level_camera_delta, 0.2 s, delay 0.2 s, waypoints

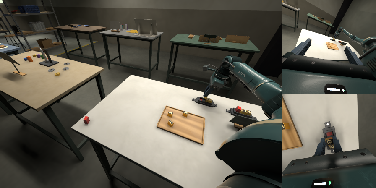R 389 432 558, -21 97 10, 43 0 90, 25. L -317 184 139, 70 7 71, 71 -21 -68, 110. Base. Head -25 38. Camera 503, 0 61 79, 100 0 0

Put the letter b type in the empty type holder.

R500510505500501500494 L500500500 B500500500
